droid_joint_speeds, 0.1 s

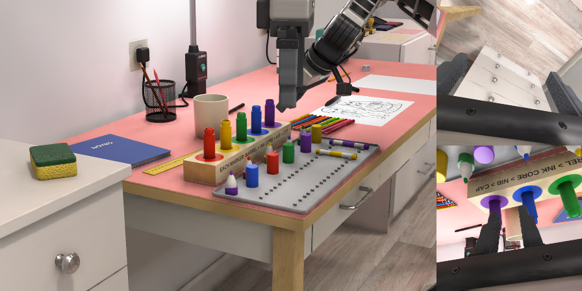R joints 128 50 -126 132 -113 81 -74, 433 -243 859, 55 -28 -79, 42 90 -3, 26. L joints -15 130 34 98 130 -97 28, 376 322 1022, 0 0 -100, 0 100 0, 110. Torso joints 242. Base. Camera 306 1178 1212, 18 -94 -30, -98 -19 -1

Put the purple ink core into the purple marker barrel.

[0.04, 0.37, 0.04, -0.13, 0.71, -0.08, -0.68, 0.76, 0.00, 0.00, 0.00, 0.00, 0.00, 0.00, 0.00, 0.00, 0.000, 0.000, 0.000, 0.00]
